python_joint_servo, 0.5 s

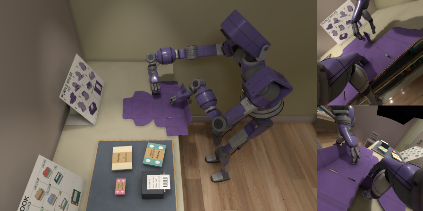R joints 81 32 -48 41 100 -91 -86, 552 -231 898, -13 14 -98, 5 99 13, 48, tips 15 15 125, 21 78 125, 4 78 126, -12 79 122. L joints 52 3 -66 104 2 -94 55, 398 -117 857, -5 1 -100, -97 22 5, 96, tips 15 15 121, 21 -113 120, 4 -115 119, -13 -111 120. Torso joints 466. Base. Camera 716 965 2048, -10 -67 -74, -99 13 1
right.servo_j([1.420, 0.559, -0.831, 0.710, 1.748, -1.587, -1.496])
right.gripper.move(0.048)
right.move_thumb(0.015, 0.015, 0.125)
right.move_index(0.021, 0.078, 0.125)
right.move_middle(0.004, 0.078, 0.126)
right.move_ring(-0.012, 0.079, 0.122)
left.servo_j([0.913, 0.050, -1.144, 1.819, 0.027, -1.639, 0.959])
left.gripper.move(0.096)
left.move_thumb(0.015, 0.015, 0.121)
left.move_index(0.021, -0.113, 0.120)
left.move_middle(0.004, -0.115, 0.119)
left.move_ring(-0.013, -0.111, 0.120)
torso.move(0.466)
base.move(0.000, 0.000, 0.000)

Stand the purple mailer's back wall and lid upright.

right.servo_j([1.430, 0.546, -0.833, 0.687, 1.744, -1.588, -1.504])
right.gripper.move(0.025)
right.move_thumb(0.015, 0.026, 0.125)
right.move_index(0.021, 0.067, 0.125)
right.move_middle(0.004, 0.066, 0.126)
right.move_ring(-0.012, 0.065, 0.122)
left.servo_j([0.906, 0.070, -1.116, 1.846, 0.065, -1.664, 0.938])
left.move_thumb(0.014, 0.023, 0.117)
left.move_index(0.021, -0.116, 0.118)
left.move_middle(0.004, -0.116, 0.120)
left.move_ring(-0.013, -0.116, 0.116)
